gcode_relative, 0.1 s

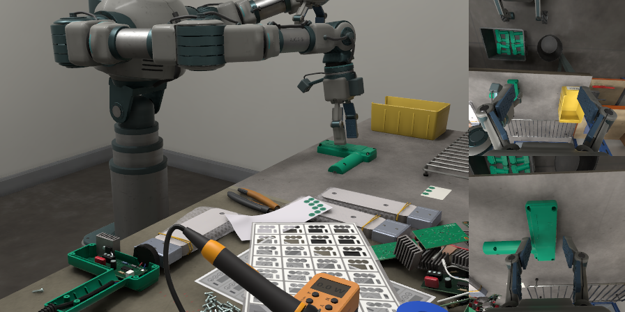R 593 79 43, 17 1 -99, 0 100 1, 52. L 415 222 241, 1 0 -100, 0 100 0, 96. Base. Camera 1074 -1011 375, -56 77 -31, 81 59 0

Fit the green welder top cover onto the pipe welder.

T1 G91 G1 X1.2 Y-1.4 Z-1.9 A0.3 B-0.3 C-0.5 S67.8
